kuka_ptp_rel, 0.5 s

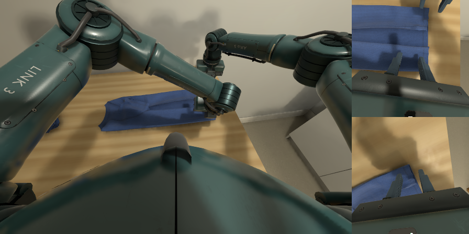R joints 89 17 -105 56 -83 75 -140, 601 -140 48, 3 0 -100, -3 -100 -1, 40. L joints 99 -13 -118 87 -111 72 107, 448 -111 56, 53 7 -85, -1 -100 -9, 40. Torso joints 343. Base. Head 0 54. Camera 102 0 480, 58 0 -81, 0 -100 0

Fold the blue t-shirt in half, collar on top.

R: PTP_REL {A1 0.95, A2 -0.56, A3 -1.33, A4 1.70, A5 -0.51, A6 -2.89, A7 -6.85}
R: GRIP(40.0)
L: PTP_REL {A1 -7.25, A2 -5.21, A3 3.74, A4 -7.36, A5 -7.93, A6 7.17, A7 7.78}
L: GRIP(40.0)
SET_torso({t1 -6.7})
